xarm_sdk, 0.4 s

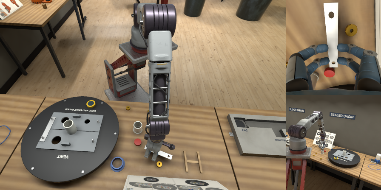R 731 -271 28, 0 0 -100, 58 -81 0, 18, tips 18 -18 130, 18 16 130, -18 17 130, -18 -18 130. Base. Camera 968 -509 836, -55 36 -75, 52 85 3
arm.set_servo_cartesian([731.2, -270.8, 28.2, -179.9, -0.1, 35.7])
arm.set_gripper_position(124)
arm.move_thumb(18.4, -18.1, 130.1)
arm.move_index(18.4, 16.2, 130.5)
arm.move_middle(-18.4, 16.5, 130.5)
arm.move_ring(-18.4, -17.7, 130.5)
base.move(0.0, 0.0, 0.0)

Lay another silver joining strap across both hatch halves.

arm.set_servo_cartesian([669.3, -322.4, 57.7, -179.9, -0.1, 18.4])
arm.set_gripper_position(25)
arm.move_thumb(18.4, -16.8, 128.8)
arm.move_index(18.4, 11.7, 128.6)
arm.move_middle(-18.4, 11.9, 128.6)
arm.move_ring(-18.4, -12.2, 128.2)
